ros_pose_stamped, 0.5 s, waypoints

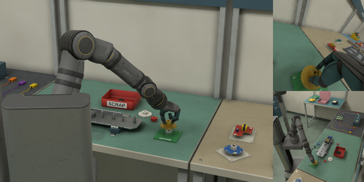R 363 -370 909, 32 4 -95, 11 -99 0, 10, tips 13 22 105, 13 52 106, 6 37 58. Base. Camera -1179 -163 1664, 92 -5 -38, -5 -100 0
pose: {position: {x: 0.3631, y: -0.3700, z: 0.9091}, orientation: {x: -0.985, y: -0.053, z: -0.162, w: 0.010}}
gripper: {position: 0.0096}
thumb: {thumb_x: 0.0125, thumb_y: 0.0221, thumb_z: 0.1046}
index: {index_x: 0.0128, index_y: 0.0518, index_z: 0.1055}
middle: {middle_x: 0.0056, middle_y: 0.0369, middle_z: 0.0577}
base: {forward: 0.0000, left: 0.0000, turn_left: 0.000}

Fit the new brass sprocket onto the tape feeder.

pose: {position: {x: 0.3940, y: -0.3002, z: 0.9631}, orientation: {x: -0.982, y: -0.099, z: -0.162, w: 0.016}}
gripper: {position: 0.0000}
thumb: {thumb_x: 0.0138, thumb_y: 0.0341, thumb_z: 0.1016}
index: {index_x: 0.0148, index_y: 0.0391, index_z: 0.1015}
middle: {middle_x: 0.0057, middle_y: 0.0369, middle_z: 0.0543}
base: {forward: -0.0001, left: -0.0001, turn_left: 0.000}
